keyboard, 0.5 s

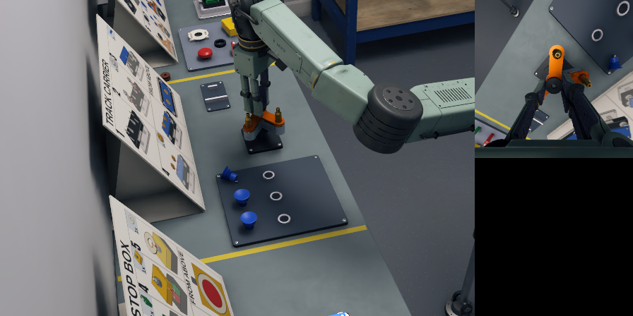R -21 824 1127, 0 100 0, -60 1 -80, 28. Camera 923, -5 66 75, 100 8 0

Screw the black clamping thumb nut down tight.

> q1 z15
